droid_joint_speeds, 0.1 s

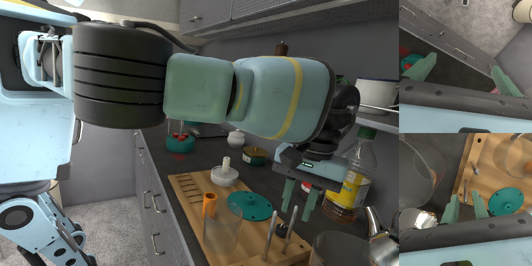R joints 99 90 -92 75 91 -85 -28, 335 -695 146, 0 0 -100, -22 98 0, 27. L joints 117 48 -83 131 -70 97 -95, 309 179 288, 0 0 -100, 0 100 0, 110. Torso joints 500. Base. Camera -44 -810 402, 64 70 -32, 75 -66 8

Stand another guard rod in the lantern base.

[-0.14, -0.03, -0.08, -0.03, 0.06, 0.21, -0.01, 0.76, 0.00, 0.00, 0.00, 0.00, 0.00, 0.00, 0.00, 0.00, 0.000, 0.000, 0.000, 0.00]
